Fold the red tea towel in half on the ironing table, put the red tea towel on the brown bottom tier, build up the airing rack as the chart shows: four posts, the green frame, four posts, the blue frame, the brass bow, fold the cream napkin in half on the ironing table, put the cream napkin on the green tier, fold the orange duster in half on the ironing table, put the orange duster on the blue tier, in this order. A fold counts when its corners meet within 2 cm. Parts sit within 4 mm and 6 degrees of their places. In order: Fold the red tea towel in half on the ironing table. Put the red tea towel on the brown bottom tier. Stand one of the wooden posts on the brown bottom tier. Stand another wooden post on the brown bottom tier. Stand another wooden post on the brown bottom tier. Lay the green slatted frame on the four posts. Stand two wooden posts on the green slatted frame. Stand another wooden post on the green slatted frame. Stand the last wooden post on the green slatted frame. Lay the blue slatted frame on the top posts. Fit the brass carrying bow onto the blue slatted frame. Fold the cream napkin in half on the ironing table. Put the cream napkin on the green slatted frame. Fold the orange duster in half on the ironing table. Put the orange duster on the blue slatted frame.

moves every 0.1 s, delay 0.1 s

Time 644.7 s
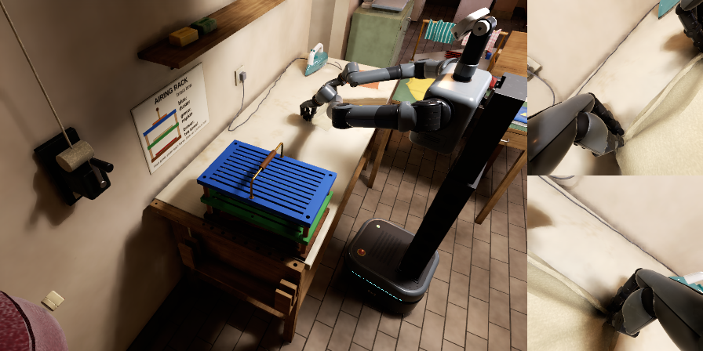C543 R599754683502600498419503559000t516535622i523547624m506548623r487548621e702689643 L564753632502600498570497429000t516463624i524450625m506451624r487460561e579682527

Rm500492496 Lr500500497
Rt504527489m500492496 Lr500499497
hold
Rm500491496
Lr500499499
Lr500498499
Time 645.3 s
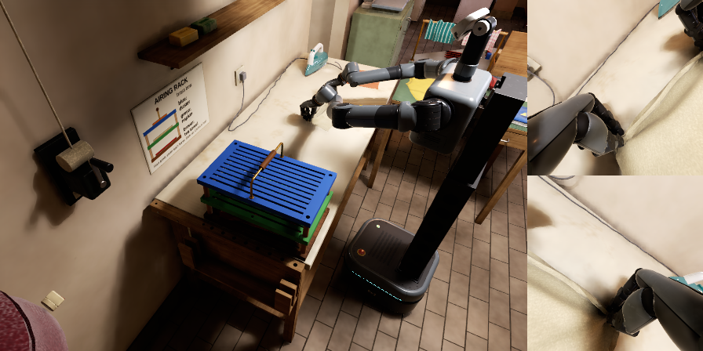C543 R599754683502600498419503559000t516535623i523546624m506547624r487548621e702689643 L564753632502600498570497429000t516463624i524450625m506451624r486457556e579682527

hold
R500503502 L499503500500500500500
R501498502 L498500499
R501492502 L498494499501500501500
R501485501501500501500 L499487499
R501480499 L501482499
R503479498 L503480498
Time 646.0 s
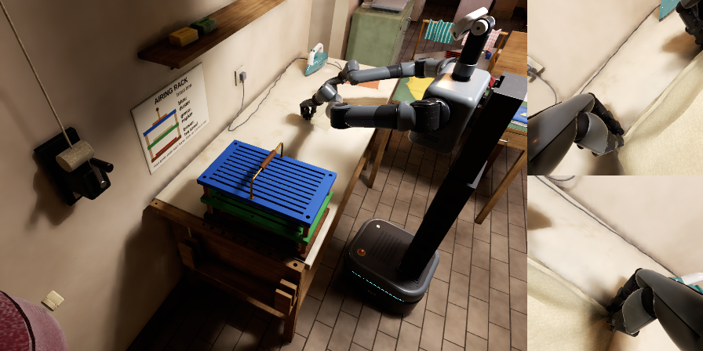C543 R599751683502600499419502559000t516535623i523546624m506547624r487548621e704688643 L563751632502600499570498429000t516463624i524450625m506451624r486457556e577681525

R503480497 L504480498
R504481497 L504481498
R504482497 L504481497
R504481497 L505481497e495488496
R505481496 L505481497
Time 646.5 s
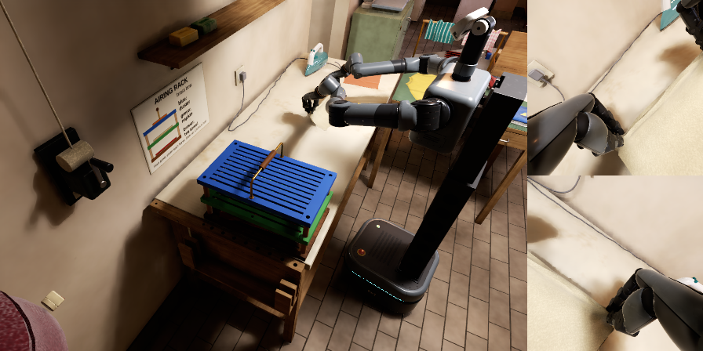C543 R601740682501600499419502559000t516535623i523546624m506547624r487548621e708684645 L565740631501600499570498429000t516462624i524450625m506451624r486457556e575677523

R506481495 L506481496
R507482495 L507482496
R507482496 L507482496
R506482495 L507482496
R506482495 L507482495
